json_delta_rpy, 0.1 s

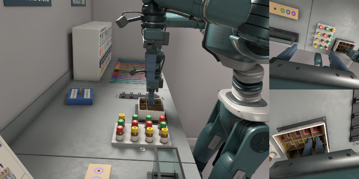R 344 -29 34, 0 0 -100, 0 -100 0, 13. L 376 272 255, 0 0 -100, 1 -100 0, 110. Base. Camera 414 942 426, 0 -95 -32, -100 -2 5

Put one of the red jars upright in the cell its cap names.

{"right": {"position": {"x": 0.3, "y": -1.7, "z": 9.4}}, "left": {"position": {"x": -1.0, "y": -4.5, "z": -9.4}, "rotation": {"roll": 0.1, "pitch": 0.2, "yaw": 2.6}, "grip": 0.64}}
